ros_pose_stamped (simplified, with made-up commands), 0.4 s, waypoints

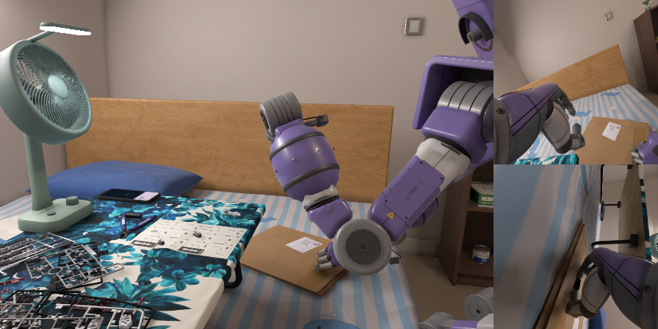R 500 161 11, 78 7 -62, -10 99 -2, 15, tips 17 26 107, 18 67 108, 6 44 67, -10 41 60. L 473 318 346, 23 -35 -91, -83 41 -37, 10, tips 17 -29 107, 17 -65 108, 6 -43 73, -10 -40 66. Camera -267 903 563, 82 -51 -24, -53 -85 1
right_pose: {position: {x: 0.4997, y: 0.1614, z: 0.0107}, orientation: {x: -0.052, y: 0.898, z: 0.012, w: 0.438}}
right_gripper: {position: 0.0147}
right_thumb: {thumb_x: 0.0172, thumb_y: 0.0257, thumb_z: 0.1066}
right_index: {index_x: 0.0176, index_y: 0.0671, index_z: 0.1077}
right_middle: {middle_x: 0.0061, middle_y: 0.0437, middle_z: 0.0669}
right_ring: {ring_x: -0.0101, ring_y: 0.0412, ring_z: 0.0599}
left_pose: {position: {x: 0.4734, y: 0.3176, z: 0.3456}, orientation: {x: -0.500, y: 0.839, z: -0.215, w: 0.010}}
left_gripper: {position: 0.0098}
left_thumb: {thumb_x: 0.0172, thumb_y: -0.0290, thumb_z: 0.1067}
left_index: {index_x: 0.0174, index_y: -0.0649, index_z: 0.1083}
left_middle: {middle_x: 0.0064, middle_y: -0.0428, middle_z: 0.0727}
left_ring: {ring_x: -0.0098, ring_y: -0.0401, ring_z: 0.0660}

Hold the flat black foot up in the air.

right_pose: {position: {x: 0.4997, y: 0.1613, z: 0.0207}, orientation: {x: -0.053, y: 0.898, z: 0.011, w: 0.437}}
right_gripper: {position: 0.0000}
right_thumb: {thumb_x: 0.0171, thumb_y: 0.0284, thumb_z: 0.1054}
right_index: {index_x: 0.0182, index_y: 0.0628, index_z: 0.1058}
right_middle: {middle_x: 0.0060, middle_y: 0.0437, middle_z: 0.0668}
right_ring: {ring_x: -0.0101, ring_y: 0.0413, ring_z: 0.0598}
left_pose: {position: {x: 0.4735, y: 0.3177, z: 0.3455}, orientation: {x: -0.500, y: 0.839, z: -0.215, w: 0.010}}
left_gripper: {position: 0.0105}
left_thumb: {thumb_x: 0.0173, thumb_y: -0.0293, thumb_z: 0.1072}
left_index: {index_x: 0.0171, index_y: -0.0651, index_z: 0.1082}
left_middle: {middle_x: 0.0064, middle_y: -0.0435, middle_z: 0.0742}
left_ring: {ring_x: -0.0098, ring_y: -0.0402, ring_z: 0.0656}
